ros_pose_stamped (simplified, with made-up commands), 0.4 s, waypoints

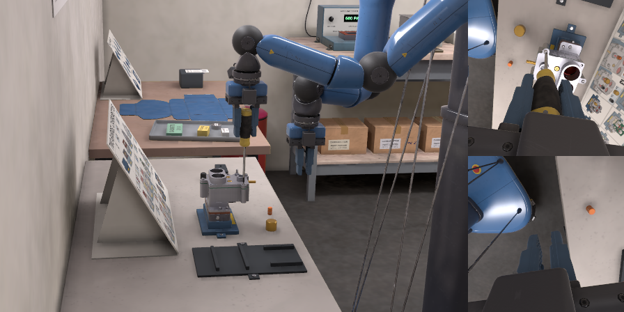R 388 -71 132, 0 -1 -100, 94 -33 0, 14. L 579 -50 264, 1 0 -100, 96 -27 1, 31. Base. Camera 1401 1511 746, -43 -85 -30, -89 45 2
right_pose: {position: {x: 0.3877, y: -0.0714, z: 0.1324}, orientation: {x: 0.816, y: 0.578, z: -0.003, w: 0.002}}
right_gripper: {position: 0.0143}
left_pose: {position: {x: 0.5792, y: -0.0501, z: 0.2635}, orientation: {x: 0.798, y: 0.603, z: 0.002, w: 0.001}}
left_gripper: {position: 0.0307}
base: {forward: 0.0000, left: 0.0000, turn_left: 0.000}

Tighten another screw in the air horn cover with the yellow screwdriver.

left_pose: {position: {x: 0.5787, y: -0.0500, z: 0.2582}, orientation: {x: 0.761, y: 0.649, z: 0.002, w: 0.002}}
left_gripper: {position: 0.0000}
